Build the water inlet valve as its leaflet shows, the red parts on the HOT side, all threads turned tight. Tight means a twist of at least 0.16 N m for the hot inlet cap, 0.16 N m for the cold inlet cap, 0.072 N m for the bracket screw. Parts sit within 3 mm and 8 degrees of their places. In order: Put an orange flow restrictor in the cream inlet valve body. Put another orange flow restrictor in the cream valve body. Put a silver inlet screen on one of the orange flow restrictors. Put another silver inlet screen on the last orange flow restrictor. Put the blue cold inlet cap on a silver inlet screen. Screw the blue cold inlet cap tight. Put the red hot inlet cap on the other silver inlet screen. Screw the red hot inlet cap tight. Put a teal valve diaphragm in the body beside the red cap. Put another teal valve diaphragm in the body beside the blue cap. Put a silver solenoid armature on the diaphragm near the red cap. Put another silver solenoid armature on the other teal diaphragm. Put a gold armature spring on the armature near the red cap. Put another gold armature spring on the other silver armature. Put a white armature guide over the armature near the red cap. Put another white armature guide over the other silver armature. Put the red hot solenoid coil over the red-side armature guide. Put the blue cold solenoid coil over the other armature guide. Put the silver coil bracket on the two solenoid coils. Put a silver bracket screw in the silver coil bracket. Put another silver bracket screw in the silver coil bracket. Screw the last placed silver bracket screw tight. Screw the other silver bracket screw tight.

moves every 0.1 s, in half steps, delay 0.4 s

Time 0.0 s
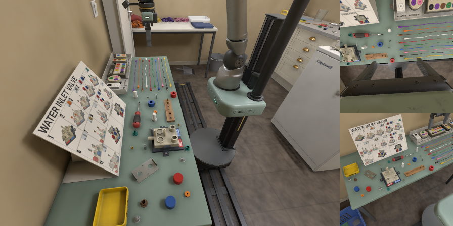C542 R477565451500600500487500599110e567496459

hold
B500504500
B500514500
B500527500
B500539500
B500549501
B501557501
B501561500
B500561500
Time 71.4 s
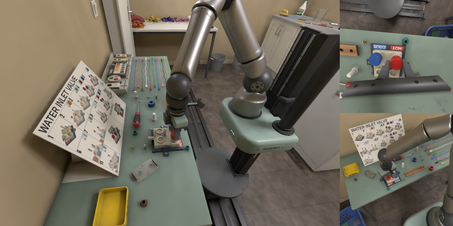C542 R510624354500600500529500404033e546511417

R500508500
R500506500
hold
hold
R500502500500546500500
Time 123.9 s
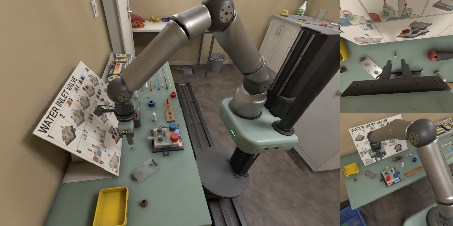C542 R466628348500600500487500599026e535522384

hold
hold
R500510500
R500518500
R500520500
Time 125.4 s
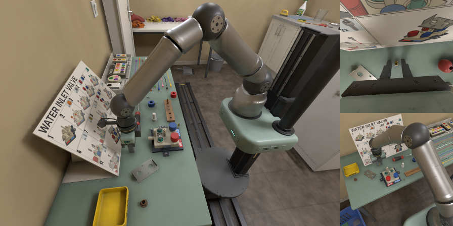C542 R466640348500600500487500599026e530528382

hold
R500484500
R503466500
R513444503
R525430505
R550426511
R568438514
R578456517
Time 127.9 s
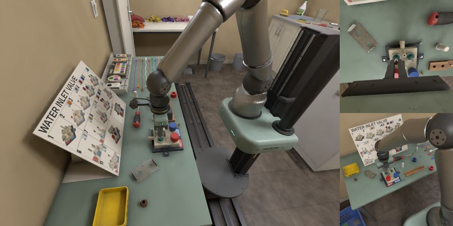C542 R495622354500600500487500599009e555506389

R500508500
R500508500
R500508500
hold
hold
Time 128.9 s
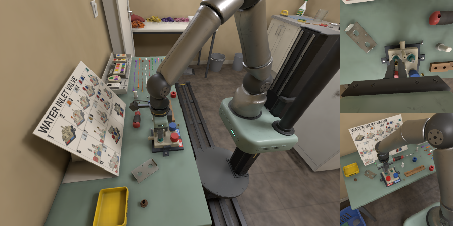C542 R495625354500600500487500599009e554507389

hold
hold
hold
hold
hold
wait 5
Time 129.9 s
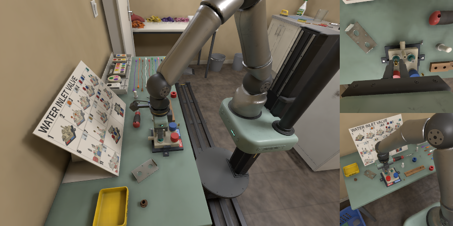C542 R495625354500600500487500599015e554507389

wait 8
R500486500500500500511
R505472506500496500500
R521474529500484500500
R540484555500472500500
R551492572500462500500
R556500578500454500500
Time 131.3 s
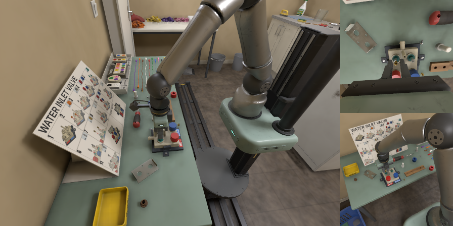C542 R495624354500600500487500599026e554506389

R553514578500452500500
R550524571502454499500
R540538555502460499500
R527548540500468500500
R516548523500476500500
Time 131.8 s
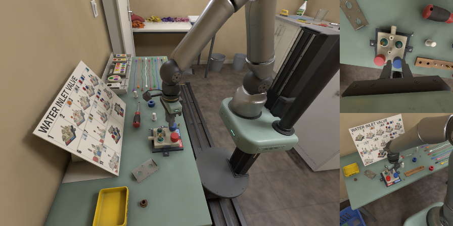C542 R506620369500600500459500591026e566499397

R509542511500482500500
R504532505502490499500
R500522503500496500500
R500512500500498500500
hold
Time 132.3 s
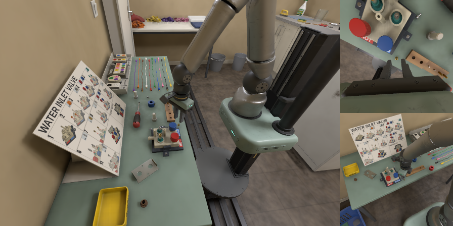C542 R515630382500600500430500572026e566499402

hold
hold
R500510500
R500518500
R500520500
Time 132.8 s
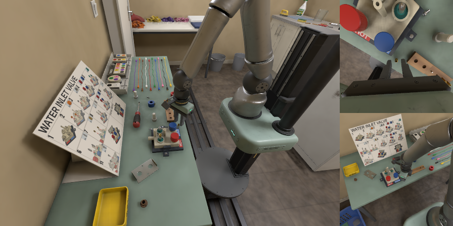C542 R516636383500600500427500568026e561501402

R499516498
hold
hold
hold
R501500502500500500482
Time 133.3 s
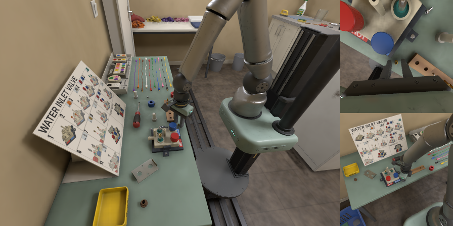C542 R516639383500600500427500568026e559502401

hold
R500500500
hold
hold
hold
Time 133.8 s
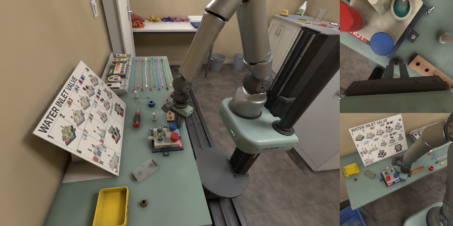C542 R516640383500600500427500568008e558503401

R500486500
R497468500500498500500
R491444492500494500500
R480428485500492500500
R465428472500488500500
R449438459500486500500
R440458451500488500500
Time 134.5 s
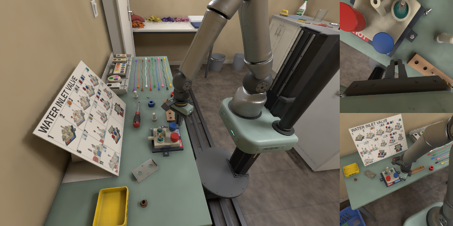C542 R516636383500600500426500568008e561501402

R441476453500490500500
R445490457500492500500
R454500463500492500500
R468512477
R483522488
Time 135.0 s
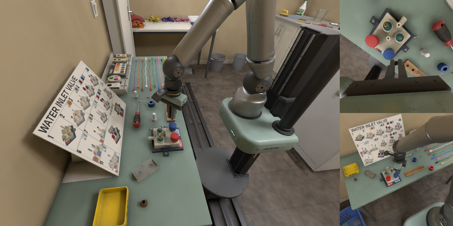C542 R505619374500600500420500559008e566499401

R493520495498498501500
R499514498
hold
R500502500
hold
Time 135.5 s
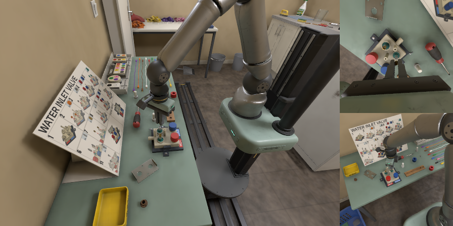C542 R494620366500600500416500555008e556504399

hold
R500502500
hold
R500502500
R500504500
R500506500
R500508500
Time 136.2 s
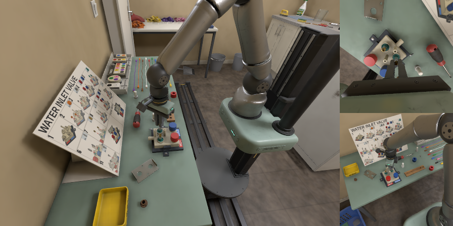C542 R494622366500600500416500554008e554505399

R500508500
R500508500
hold
hold
hold
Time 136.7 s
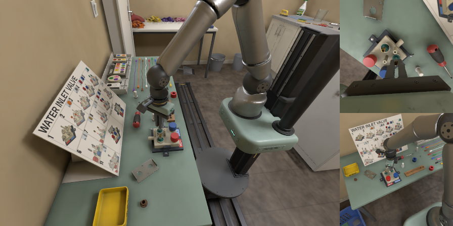C542 R494623366500600500416500554008e554505398

R500500500500500500506
hold
hold
hold
hold
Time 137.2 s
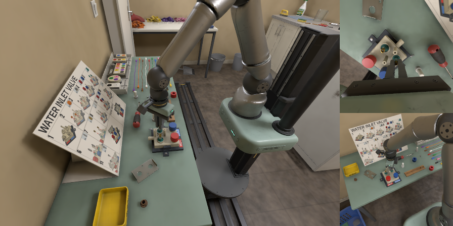C542 R494625366500600500416500554008e553506398

hold
R500482500
R497468505500502500500
R482470532500504500500
R466484563500506500500
R454492583500510500500
R449498590500512500500e479510540
R449502596500512500500
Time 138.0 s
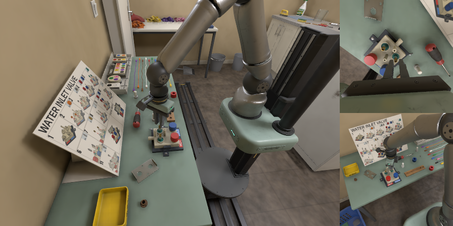C542 R493620367500600500416500555014e555504399

R447502597500514500500
R448500594500514500500
R448500594500514500500
R449500596500514500500
R449500596503514500500
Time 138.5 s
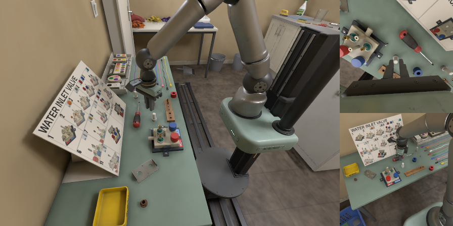C542 R482619389500600500422500562014e552506408

R448502594503514500500
R451504589500514500500
R456508582500512500500
R463514571501510502500
R472524551501506502500
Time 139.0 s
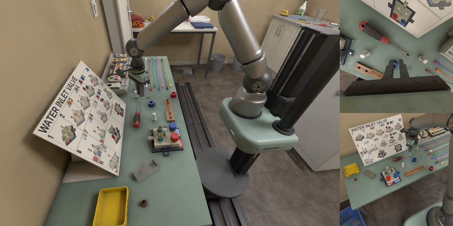C542 R466619418501600500432500573014e544512418

R479530535500504500500
R488528520
R496522508501502502500
R500512500
hold
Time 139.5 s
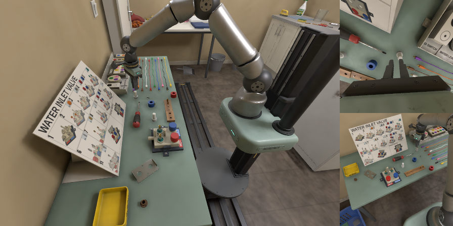C542 R456623437501600500439500579014e536522426

R500500500
hold
R500500500500500500518
hold
hold
hold
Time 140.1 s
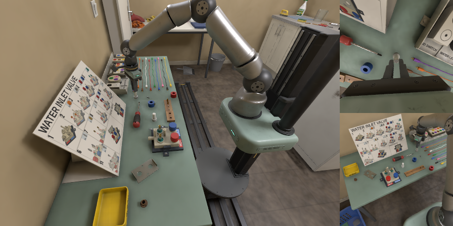C542 R455627438500600500440500580014e533525428

R500502500
R500512500
R500524500
R500534500
R500536500
R500530500
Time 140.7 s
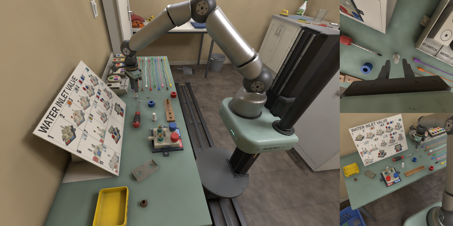C542 R455628438500600500440500580032e533525428

R500520500
R500512500
hold
hold
hold
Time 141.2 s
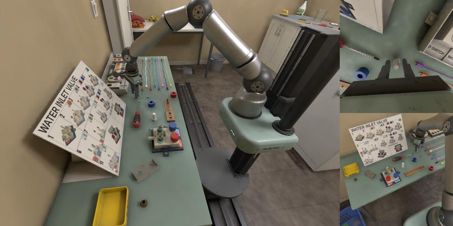C542 R455636438500600500440500580032e530528428

R500498500500500500480
hold
R500500500
hold
R500500500500500500496
R500500500
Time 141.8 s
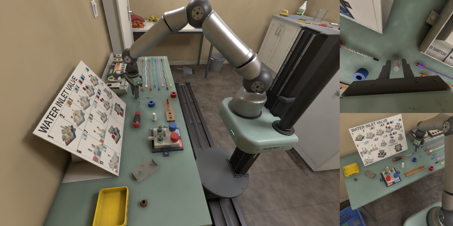C542 R455637439500600500440500580015e530529428

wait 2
R502484499
R503466495
R509444480
R517432461
R529434438
R538446423
R542460415499500498500
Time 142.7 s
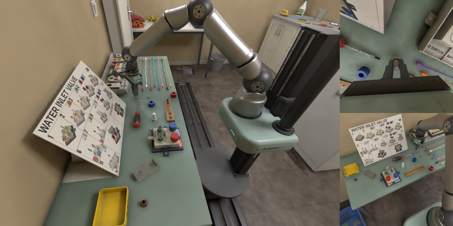C542 R455633438500600500440500580015e531527428

R543470411
R544480408
R545484407
R545490407
R547494405
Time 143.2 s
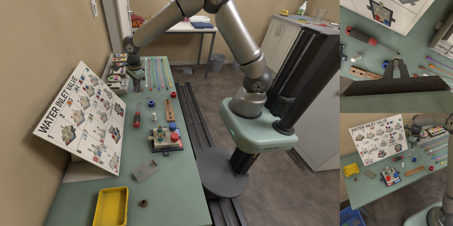C542 R463617420500600500440500580015e542514419

R545496407
R545496407
R544500405
R544500405
R543500411
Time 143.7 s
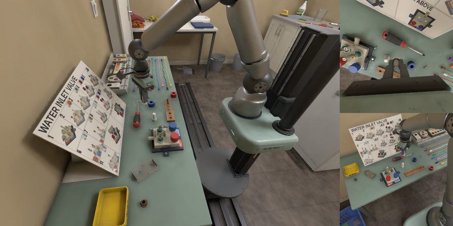C542 R476613394500600500440500580015e551507408

R540500419
R533502429
R529506440
R522514457
R513520474
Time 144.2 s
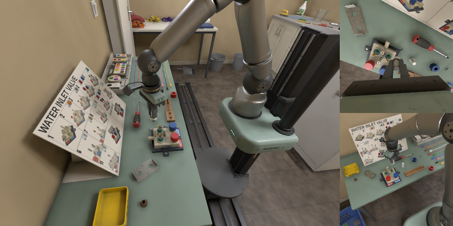C542 R488613368500600500440500580015e556504398

R506518488
R502512496
R500506500
hold
hold
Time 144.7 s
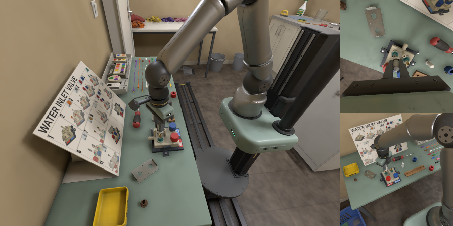C542 R495616354500600500440500580015e557504393

R500516500
R500530500
R500522500
R498508501
R500504500
